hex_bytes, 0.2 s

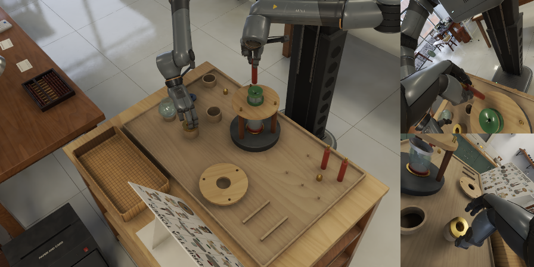R -140 1073 1013, 0 100 -2, 36 -2 -93, 71, tips 17 3 124, 28 91 125, 6 90 125, -13 40 67. L 107 867 1057, 1 100 -1, 10 -1 -100, 10, tips 17 -36 123, 25 -64 124, 6 -61 124, -14 -42 56. Base. Camera 1173, -7 75 65, 100 9 0

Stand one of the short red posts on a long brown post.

80080080080080080041380080080080080080080080080080080080078A7BD82A800800800FFF800800800800800800800800800800800800800800800
